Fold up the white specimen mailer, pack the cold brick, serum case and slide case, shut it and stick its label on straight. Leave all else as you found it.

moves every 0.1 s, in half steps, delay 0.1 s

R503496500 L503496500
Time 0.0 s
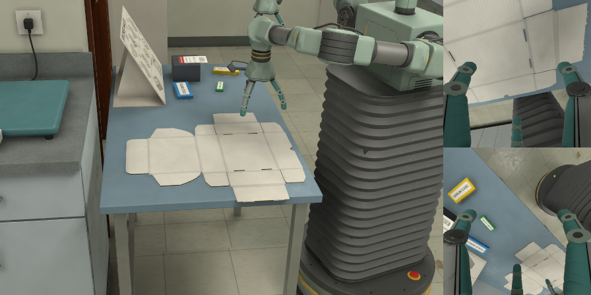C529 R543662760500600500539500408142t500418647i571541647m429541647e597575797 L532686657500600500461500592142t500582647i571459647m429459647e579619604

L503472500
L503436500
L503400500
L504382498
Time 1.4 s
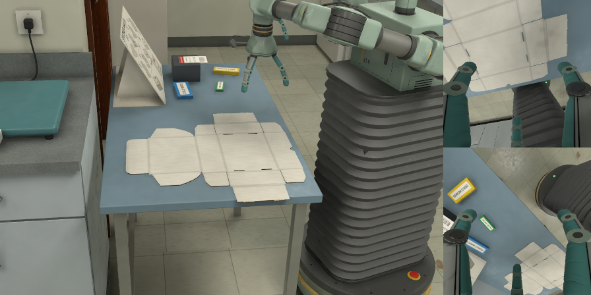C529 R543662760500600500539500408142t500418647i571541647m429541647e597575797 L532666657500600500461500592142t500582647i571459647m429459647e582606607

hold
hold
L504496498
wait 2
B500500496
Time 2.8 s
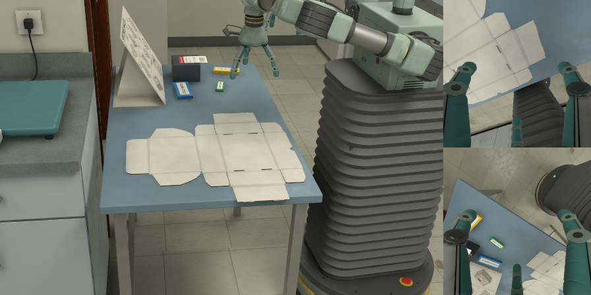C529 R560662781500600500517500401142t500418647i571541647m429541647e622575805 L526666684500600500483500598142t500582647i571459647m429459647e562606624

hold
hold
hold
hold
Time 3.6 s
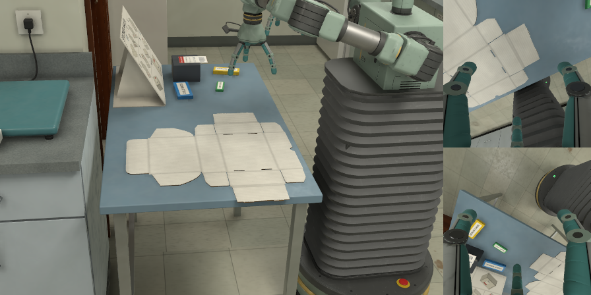C529 R562662783500600500515500401142t500418647i571541647m429541647e623575805 L526666686500600500485500599142t500582647i571459647m429459647e561606624

R502534497e493538499 L502536497e499540504
R503550500e492552501 L502550497e498554503
R503562500e490560503 L503562500e498562503
R503564500e490562503 L503564500e496564502
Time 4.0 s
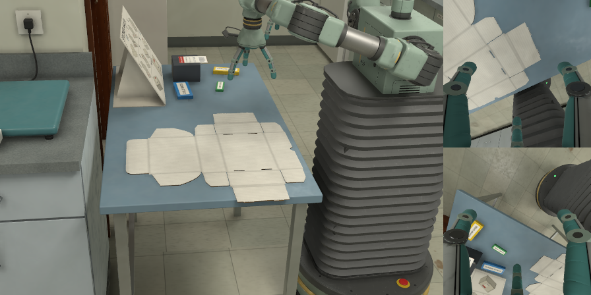C529 R562667783500600500515500401142t500418647i571541647m429541647e623580805 L526671686500600500485500599142t500582647i571459647m429459647e561611624

R502560497e492560501 L504560498e498562503
R502552497e494558501 L504554498e498560503
R502550497e494556501 L502552497e499558504
R504550498e494556501 L502552497e499556504
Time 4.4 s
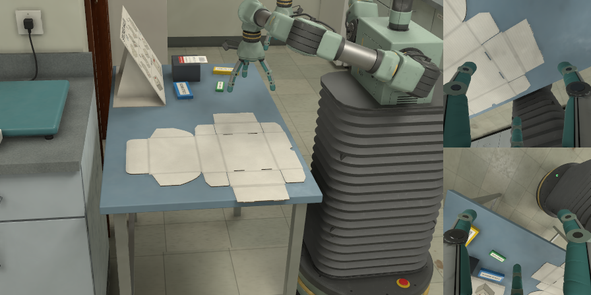C529 R562679783500600500515500401142t500418647i571541647m429541647e622592806 L526682686500600500485500599142t500582647i571459647m429459647e560623624

R503552500e494556501 L501552498e499556504
R503552500e494556501 L503550500e499556504
R501550498e496554499 L503548500e499556504
R501550498e494556501 L503552500e499556504
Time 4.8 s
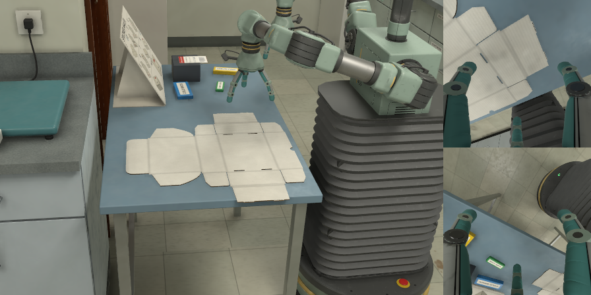C529 R562687783500600500515500401142t500418647i571541647m429541647e622598806 L526690686500600500485500599142t500582647i571459647m429459647e560630624

R501548498e496556499 L502550497e499556504
R502550497e496556499 L502552497e499556504
R504546498e498554499 L502546497e500554503
R504536498e500548497 L503536500e502546504
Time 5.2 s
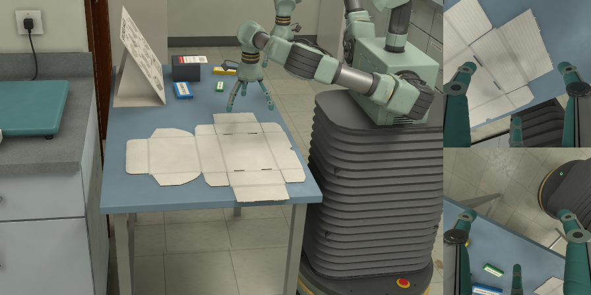C529 R562697783500600500515500401142t500418647i571541647m429541647e623609805 L526700686500600500485500599142t500582647i571459647m429459647e561641624

R503520500e500532497 L503520500
hold
hold
hold
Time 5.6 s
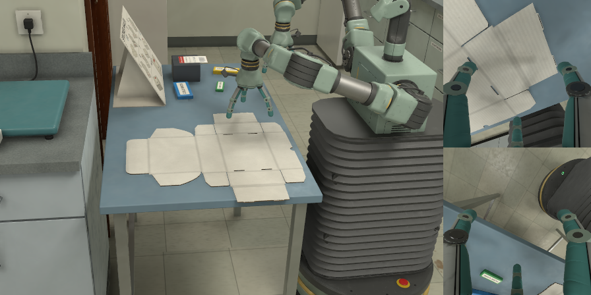C529 R562700783500600500515500401142t500418647i571541647m429541647e623613805 L526704686500600500485500599142t500582647i571459647m429459647e561644624

hold
hold
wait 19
R504498498497502500500
R507500498494506501500e503516515
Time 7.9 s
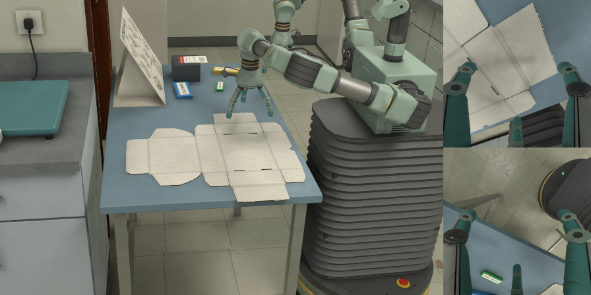C529 R562701783500600500515500401142t500418647i571541647m429541647e623613805 L526704686500600500485500599142t500582647i571459647m429459647e561644624

R509500495492510501500e510528526
R512502494489512501500e513540535
R513504490483516502500e518550542
R515506487479518501500e521562549
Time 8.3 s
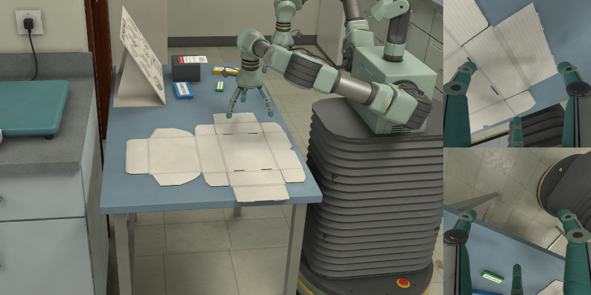C529 R563701783500600496511496401142t500418647i571541647m429541647e625617808 L526704686500600500485500599142t500582647i571459647m429459647e561644624

R515508481474520500500e518576555
R512510474471520498500e513590558
R510512467470520497500e506602558
R507510458468518496500e497612556
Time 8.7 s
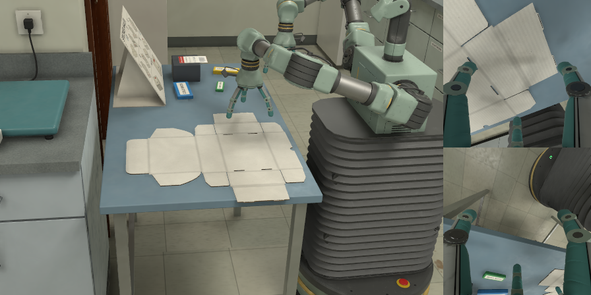C529 R565703779498598480499480402142t500418647i571541647m429541647e630632819 L526704686500600500485500599142t500582647i571459647m429459647e561644624

R505508448466514494500e485622552
R502504438466512492500e472628546
R501502430467508490500e455628536
R498496420469504488500e439626526
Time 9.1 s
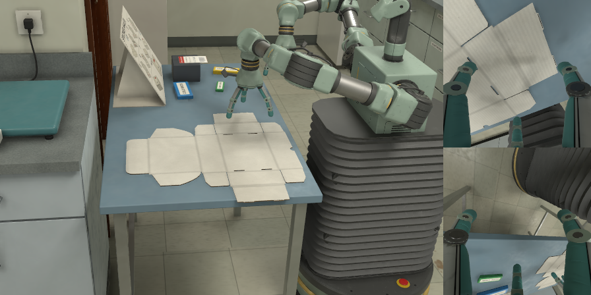C529 R566704772498594465490465407142t500418647i571541647m429541647e629646825 L526704686500600500485500599142t500582647i571459647m429459647e561644624

R498488415471498488500e421624514
R497480409476494489500e402614503
R497472406480488490500e390600488
R499466406486486489500e377582476
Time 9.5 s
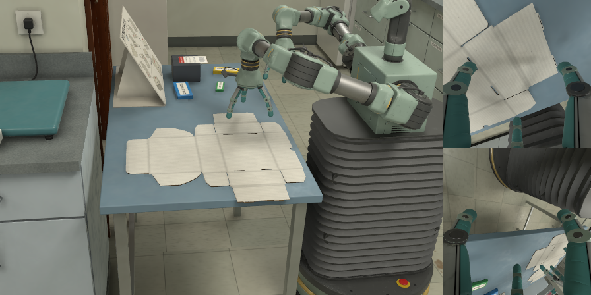C529 R565703758503586449487450414142t500418647i571541647m429541647e618666829 L526704686500600500485500599142t500582647i571459647m429459647e561644624

R502460406490484490500e370562463
R507454409496482492500e370542453
R510450415504480495500e368518441
R514448420510480497500e374500438
